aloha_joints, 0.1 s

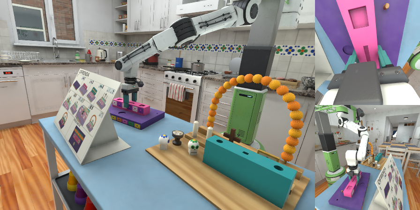R joints 12 73 114 57 -88 -61 6, 724 -391 71, 0 0 -100, -98 -19 0, 56. Torso joints 565. Base. Camera 1300 370 375, -69 -65 -30, -70 71 6
[0.211, 1.279, 1.986, 0.994, -1.538, -1.069, 0.101, 0.59, 0.565, 0.000, 0.000, 0.000]

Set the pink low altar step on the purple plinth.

[0.211, 1.275, 1.987, 0.992, -1.535, -1.067, 0.100, 0.71, 0.565, 0.000, 0.000, 0.000]
